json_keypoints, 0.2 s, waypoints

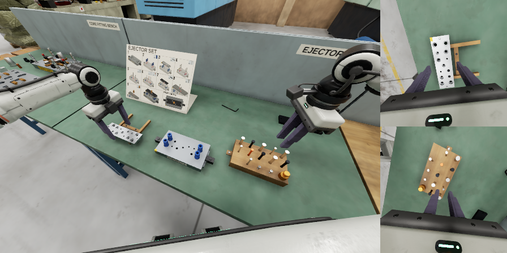R 363 -364 130, 0 0 -100, 97 -26 0, 29. L 557 265 49, 0 0 -100, 86 -51 0, 84. Base. Head -7 49. Camera 147 -9 495, 65 -8 -75, -12 -99 0
{"right": {"points": [362.8, -364.7, 249.7, 339.6, -357.9, 129.6, 386.6, -370.6, 129.7]}, "left": {"points": [556.7, 264.9, 169.1, 601.8, 238.7, 49.1, 512.0, 291.5, 49.0]}, "base": [0.0, 0.0, 0.000], "head": [-0.119, 0.851]}

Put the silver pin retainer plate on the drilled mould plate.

{"right": {"points": [363.3, -364.5, 249.5, 340.0, -357.8, 129.5, 387.1, -370.5, 129.5]}, "left": {"points": [557.3, 265.3, 153.5, 602.4, 239.1, 33.5, 512.7, 291.9, 33.4]}, "base": [-0.2, 0.1, 0.000]}
